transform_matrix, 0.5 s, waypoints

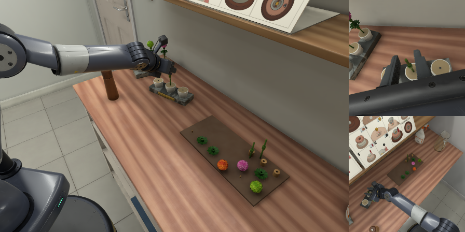R 465 568 124, 28 75 -60, 94 -35 1, 28. Base. Camera 653 -194 568, -17 73 -66, 98 19 -4
matrix: 0.204 0.939 0.278 0.465 0.569 -0.345 0.747 0.568 0.797 0.006 -0.604 0.124; gripper: 0.028
base: 0.000 0.000 0.000

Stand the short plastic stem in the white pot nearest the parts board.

matrix: 0.260 0.900 0.350 0.507 0.548 -0.436 0.714 0.514 0.795 0.006 -0.607 0.160; gripper: 0.033
